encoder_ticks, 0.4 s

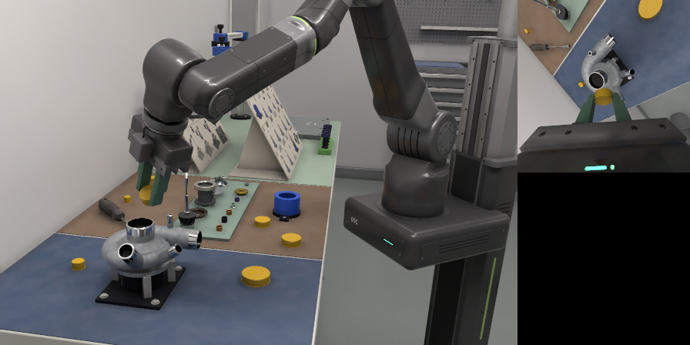R joints -18 49 61 -23 71 8, 699 61 207, 12 -35 -93, -29 88 -37, 32. Torso joints 482. Camera 890 879 507, -41 -86 -30, -90 43 2
1841,2607,2739,1787,2856,2133,32,482

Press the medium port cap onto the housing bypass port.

1792,2792,2469,1723,3017,2147,0,482
